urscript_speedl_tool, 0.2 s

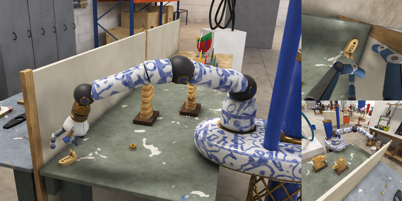R -290 545 952, -32 92 25, -72 -40 57, 84, tips 0 24 113, 55 31 147, -55 31 147. Base. Camera 627, 1 35 94, 100 -3 0

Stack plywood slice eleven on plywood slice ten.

speedl(in_tool([0.006, -0.016, 0.029, 0.00, 0.00, 0.00]), a=5)
rq_move(98)
set_thumb([0.000, 0.002, -0.002])
set_index([0.000, 0.000, 0.000])
set_middle([0.000, 0.000, 0.000])
set_base([0.000, 0.000, 0.00])
